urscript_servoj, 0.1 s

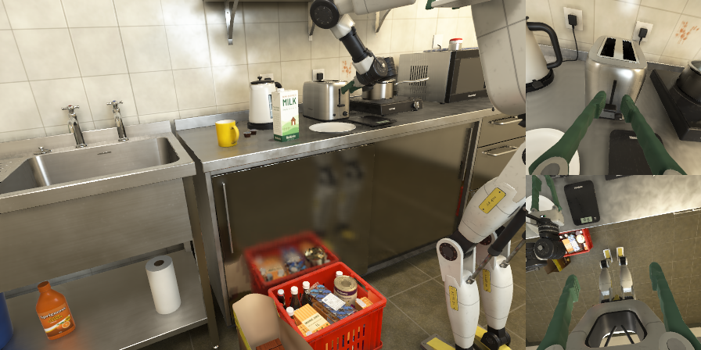R joints 149 11 -88 110 -84 44 -168, 357 -44 1354, -1 0 -100, 0 -100 0, 124. L joints 104 24 -144 113 52 -78 -95, 630 167 1060, 94 -4 -35, -5 -100 0, 27. Torso joints 551. Camera -542 1084 1207, 87 -35 -35, -39 -92 -7
servoj([2.5954, 0.1888, -1.5343, 1.9160, -1.4575, 0.7596, -2.9247]) # right
rq_move(0) # right
servoj([1.8079, 0.4239, -2.5097, 1.9704, 0.9071, -1.3563, -1.6519]) # left
rq_move(199) # left
set_torso([0.551])

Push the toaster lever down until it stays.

servoj([2.5980, 0.1892, -1.5331, 1.9157, -1.4583, 0.7603, -2.9252]) # right
servoj([1.8576, 0.4084, -2.5339, 1.9843, 0.7623, -1.3745, -1.4839]) # left
